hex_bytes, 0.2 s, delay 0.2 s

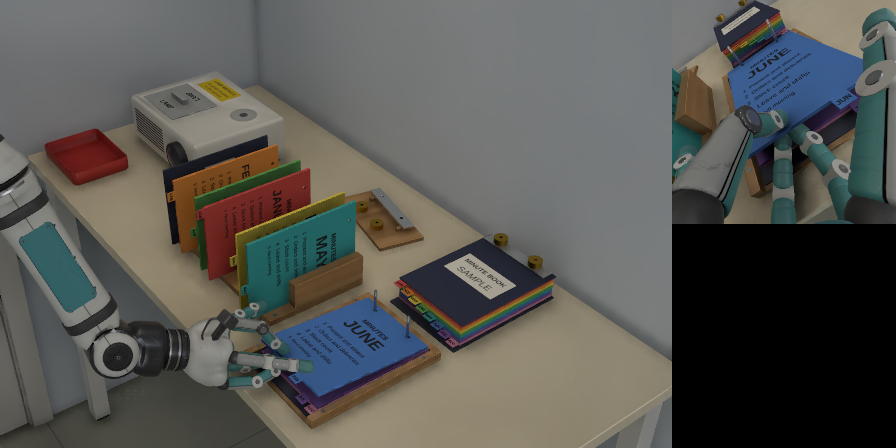R -76 962 1052, 89 33 31, -23 93 -30, 3, tips 0 -7 146, 96 -31 143, 4 10 147, -7 8 147, -99 -32 140. Base. Camera 1756, 0 57 82, 100 -1 0

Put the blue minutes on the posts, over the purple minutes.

800800800800800800F068007E080480080080080D8128017EB81A801800800800800800800
